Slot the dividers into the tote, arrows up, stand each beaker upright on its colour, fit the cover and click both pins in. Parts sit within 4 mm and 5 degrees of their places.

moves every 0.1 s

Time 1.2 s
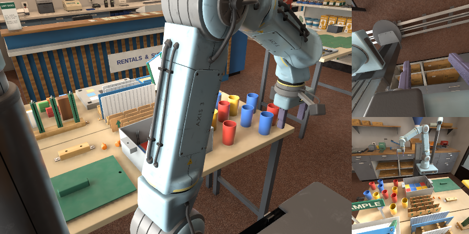C530 R570593398500600500584500554072e512509350

hold
B500497500
B500490500
B500481500
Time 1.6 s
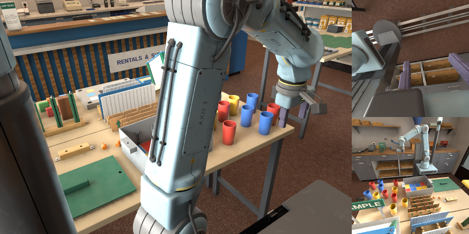C530 R572593400500600500584499554072e514509351

B500471499
B500462499
B500454499
B500447499
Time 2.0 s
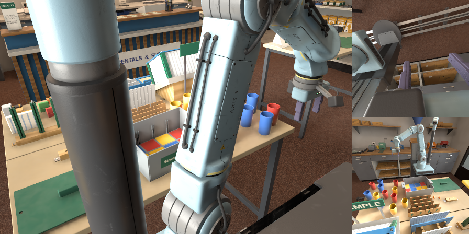C530 R588593409500600500584499554072e527509359

B500442499
B500439499
B500437499
B501435499
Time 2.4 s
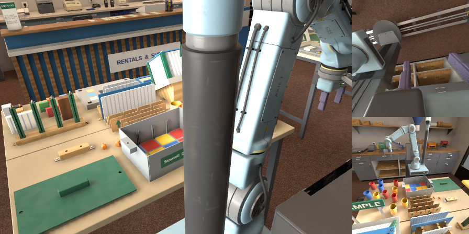C530 R611593423500600500584500554072e550509374

B501435499
B500436499
B500440499
B500444499
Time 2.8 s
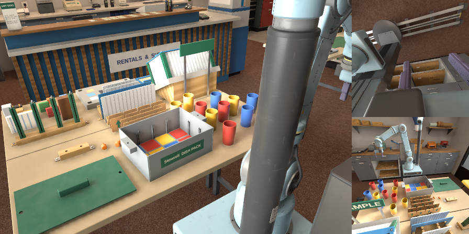C530 R632593436500600500584500554072e574509389

B500451499
B501458499
B501466499
B500474500
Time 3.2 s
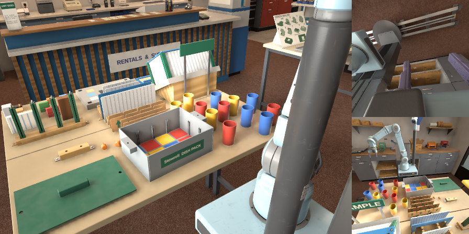C530 R648593447500600500585500553072e590509399

B500484500
B500493500
hold
hold
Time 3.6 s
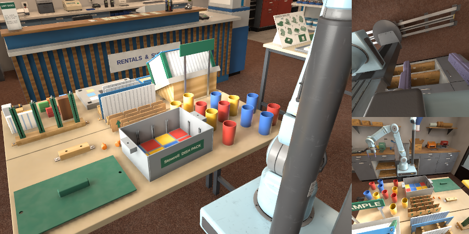C530 R652593449500600500585500553072e594509401

hold
hold
hold
hold
R493501503500502500500
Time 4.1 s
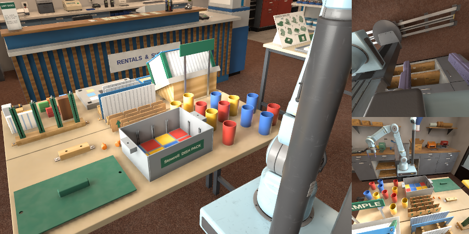C530 R652593449500600500585500553072e593509401

R483503507500504500496
R469505512500506501500
R458508516500509501494
R453509519500510501500
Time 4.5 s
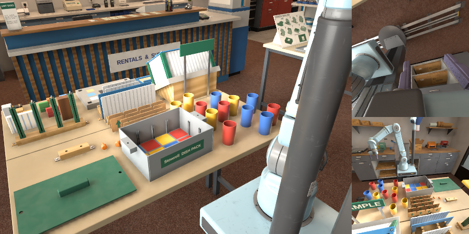C530 R640595454500600500589500545064e589508400

R451509520500511501497
R451509520501511501500
R451509520501511501497
R450508520500511501500
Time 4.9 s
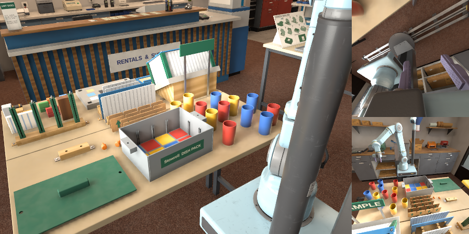C530 R615600463498600501596501528058e584508399

R451509520500511501496
R452509520500511502500
R451509520500511502497
R451509520501511501500
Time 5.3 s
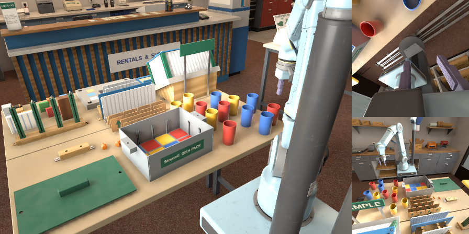C530 R596603471496600502599503513051e582508402

R452509519501511501497
R451509520500511501500
R451509520500511501497
R452509520501511501500
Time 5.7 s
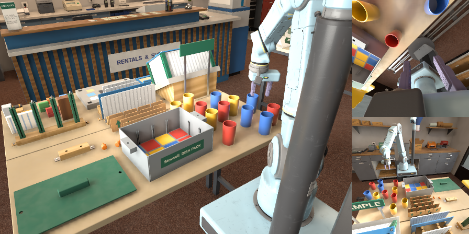C530 R571608480496600503600505495045e579509410

R451508520501512501496
R451509520500511502500
R451509520500511502497
R451509521501511501500
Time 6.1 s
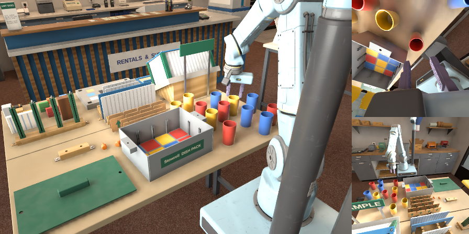C530 R552611487494600504598506480038e574513421

R451509521501511501497
R451509520501511501500e482513527
R452509520500511501496
R451508520500511502500
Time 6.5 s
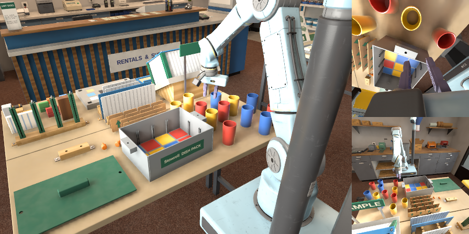C530 R530615496494600505593508464031e565519433

R450509520501511502497
R451509520501511501500
R451509520501511501497
R451509520501511501500
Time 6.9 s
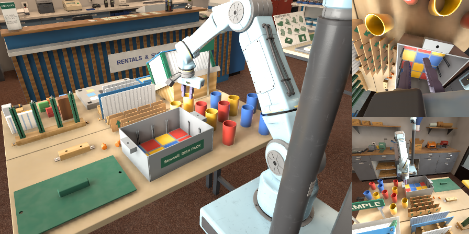C530 R508619504493600507585510449025e552527442

R451508520501511501497
R451509520500511501500
R451509520500511502496
R451509520501511502500
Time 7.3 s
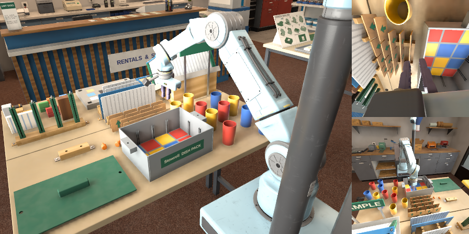C530 R486623513493599508575511435018e536540449

R451509520501510501497
R454509518501510501500
R458509517501510501500
R462515517501510502500
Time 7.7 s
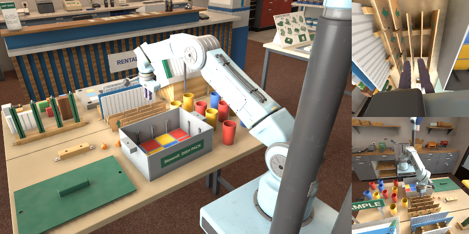C530 R464627521493599510562512423015e521557454

R467527516501510502500
R477530512501509501500
R488524507501506501500
R496514504500503501500
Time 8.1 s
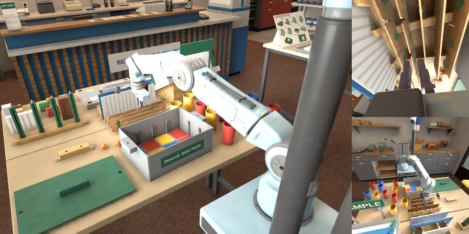C530 R455639525493599512553514416015e512576458

hold
hold
hold
R500501501
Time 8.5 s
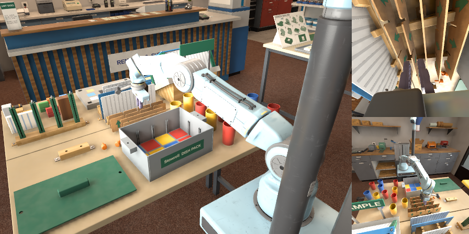C530 R455640525493599511552514416015e512578459

R497506502501499500500
R495512502
R495519502500499500500
R497521503
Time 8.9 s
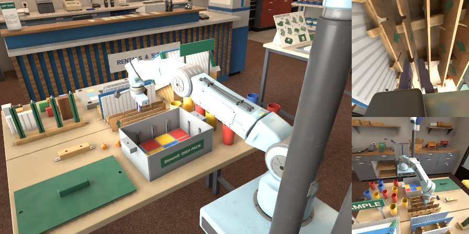C530 R453646526492599512554514417015e511582459

R499518502
R500512500
R500506499
R500502500
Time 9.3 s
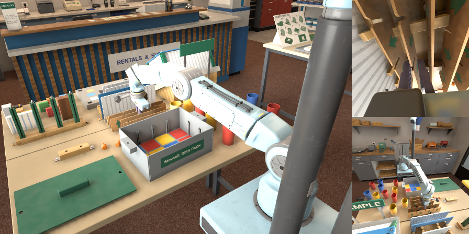C530 R453650527492599512553514417015e510586460

hold
R500500500500499500486
hold
R500500500500500500500
hold
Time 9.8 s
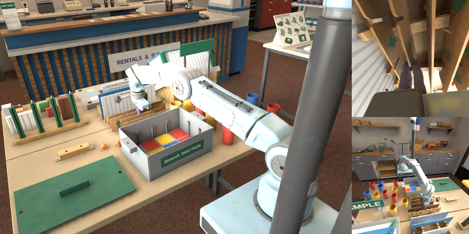C530 R453650526492599512554514417006e510586460

hold
hold
hold
hold
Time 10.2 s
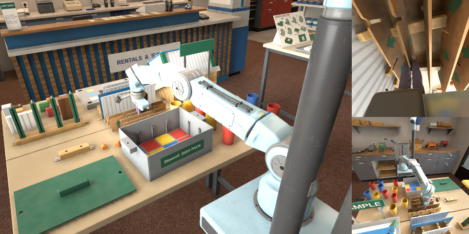C530 R454650526493599510554512417004e510586460

R499494502
R500489501
R500485501
R499485502
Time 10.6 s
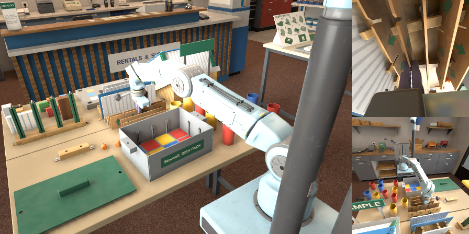C530 R454647525493599510554512417003e511583459

R499484502
R499479501
R501467500
R503458495
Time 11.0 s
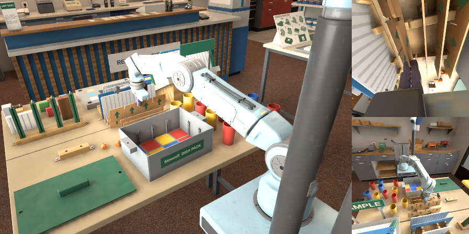C530 R454638525492599512554514417002e512577458

R505450491
R507451487499501500500
R512466480498503499500e514460487
R516482473498503499500
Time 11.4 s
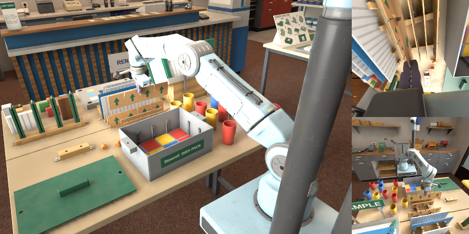C530 R459618518493599511552513416002e516561453

R519491469498504499500
R521496464497505498500
R523502460496505498500
R526504456496506498500
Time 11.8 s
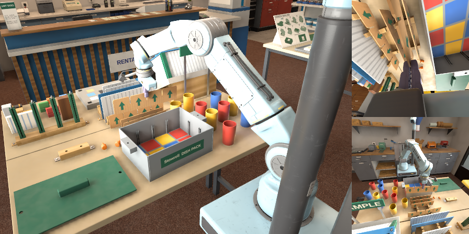C530 R467617504495600508547509412002e523543443

R528503453496506498500
R527504452496506498500
R526504454496506498500
R521503463496505498500
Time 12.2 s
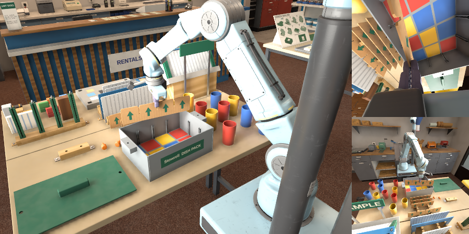C530 R480619481499600502538503408002e531529431

R514502476497503498500
R507502488
hold
hold
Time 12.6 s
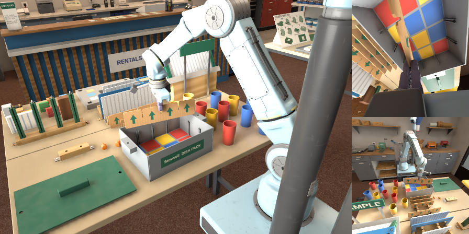C530 R483619477500600500536500407002e533526427

hold
R499506501500499500500
R498513501500498501500
R498515500500494501500
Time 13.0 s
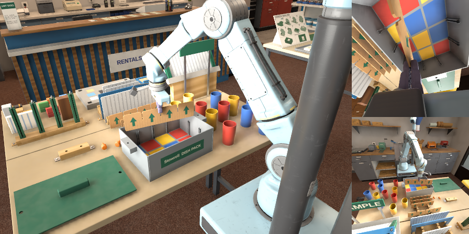C530 R483622477500600500538500407002e532527429

R498513500500491500500
R499510500500487500500
R500508500500486500500
R501507500500489500500
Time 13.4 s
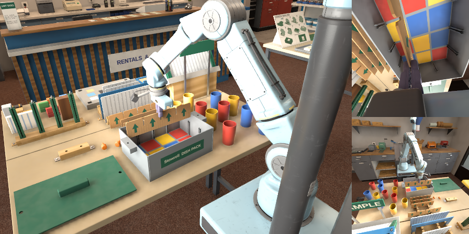C530 R482627477499600500555501417002e532529431

R499508500500494500500
R500510500e500505506
R500513500500499500500
R500521500
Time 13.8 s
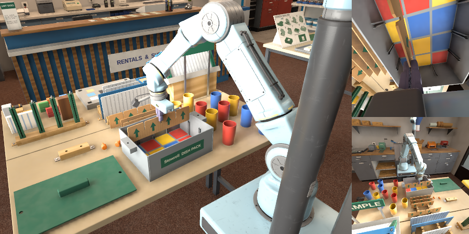C530 R482631477499600500559501419002e531531433

R500528500
R500530500
R500529500
R500526500
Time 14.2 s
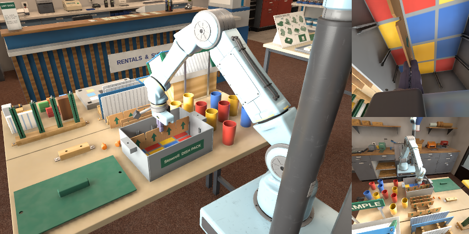C530 R482645477499600500559501419002e527536437

R500521500
R500514500
R500509500
R500504501
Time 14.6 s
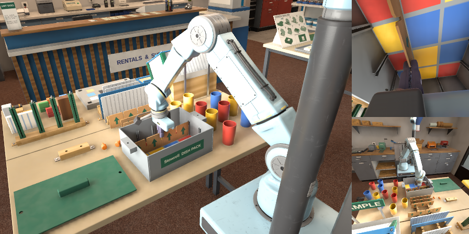C530 R482651477499600500559501419002e524540440

hold
hold
R500502501500500500510
R500502501500500500507
R500501500
